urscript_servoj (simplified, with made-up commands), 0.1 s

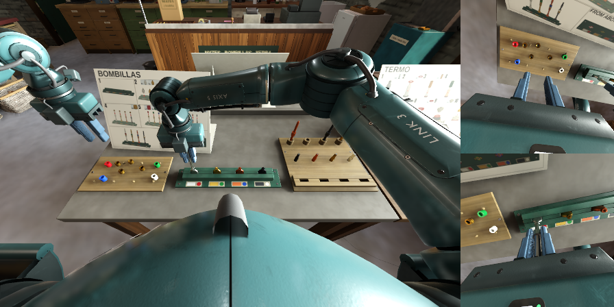R joints 96 -9 -101 76 -81 80 -99, 405 128 111, 0 0 -100, 4 -100 0, 15. L joints 107 73 -100 105 -84 95 -148, 420 377 190, 0 0 -100, 0 -100 0, 30. Torso joints 366. Base. Head 0 50. Camera 106 0 490, 64 0 -77, 0 -100 0
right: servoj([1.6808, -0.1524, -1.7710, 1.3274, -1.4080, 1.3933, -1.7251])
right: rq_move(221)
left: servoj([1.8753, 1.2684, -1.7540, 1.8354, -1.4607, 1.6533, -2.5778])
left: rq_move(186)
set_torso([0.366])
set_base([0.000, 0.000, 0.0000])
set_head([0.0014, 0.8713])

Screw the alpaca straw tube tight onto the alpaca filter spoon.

right: servoj([1.6933, -0.1540, -1.7859, 1.3276, -1.3894, 1.3786, -1.2710])
right: rq_move(235)
set_base([0.000, 0.000, -0.0002])
